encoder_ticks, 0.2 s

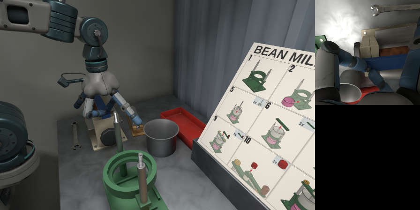R joints 10 -16 -12 123 0 69 -27, 483 -1 114, 0 0 -100, 84 55 0, 12, tips 0 -15 127, 124 0 138, 0 16 127, -124 0 139. Torso joints 519. Base. Camera 366 -527 431, 45 75 -48, 85 -52 -2
2161,1869,1911,3447,2044,2834,1742,12,0,-15,127,124,0,138,0,16,127,-124,0,139,519,0,0,2048

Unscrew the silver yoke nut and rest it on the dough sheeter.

2147,1895,1910,3449,2042,2833,1840,8,0,-16,127,124,0,138,0,11,127,-124,0,138,519,0,0,2048
